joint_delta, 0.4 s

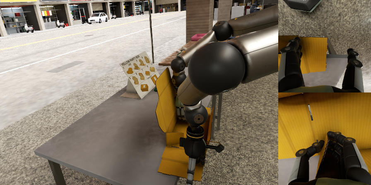R joints 78 13 -114 62 -67 8 51, 548 -119 26, -15 -1 -99, 0 100 -1, 0, tips 0 -7 140, 23 16 147, 0 8 144, -23 0 141. L joints 81 42 -120 107 -63 -19 66, 420 258 34, 0 10 -99, -4 99 10, 126, tips 0 76 145, 23 -73 147, 0 -73 147, -23 -75 146. Torso joints 838. Base. Camera 298 830 614, 45 -80 -39, -89 -45 -9

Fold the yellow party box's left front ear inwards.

R490491493489505503491500t500522488i500479492m500486494r500495498 L497376531391476554529500t500499500i500498499m500498499r500500500 T498 B500500500
